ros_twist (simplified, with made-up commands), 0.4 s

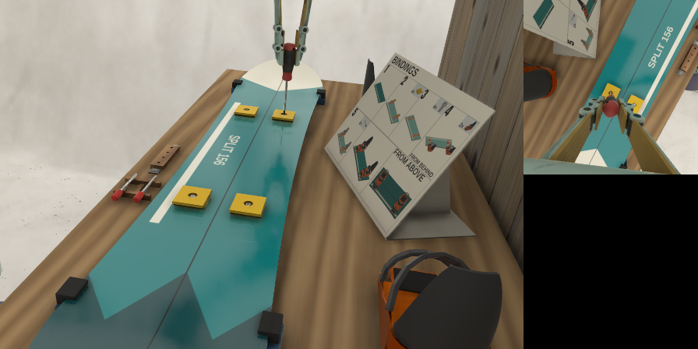R 546 -738 179, -5 -2 -100, -28 96 -1, 32. Base. Camera -765 -834 483, 88 10 -46, 14 -99 7

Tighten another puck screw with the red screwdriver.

twist: {linear: {x: -0.001, y: -0.001, z: 0.008}, angular: {x: 0.01, y: -0.01, z: -0.13}}
gripper: {position: 0.024}
cmd_vel: {linear: {x: 0.000, y: 0.000}, angular: {z: 0.000}}
